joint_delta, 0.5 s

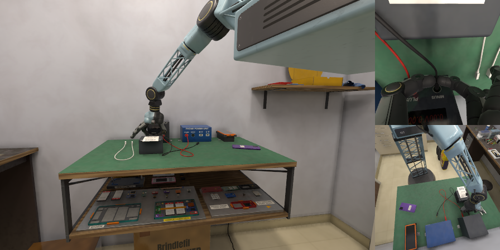R joints -3 77 25 61 -49 35 -28, 957 223 867, 29 1 -96, 30 95 10, 3, tips 0 -16 158, 30 120 160, 0 10 161, -30 120 160. Torso joints 696. Camera -81 423 1076, 92 -38 -12, -38 -92 1

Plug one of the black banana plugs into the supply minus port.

R501500500498500500499507t500495500i500498503m500504500r500497503
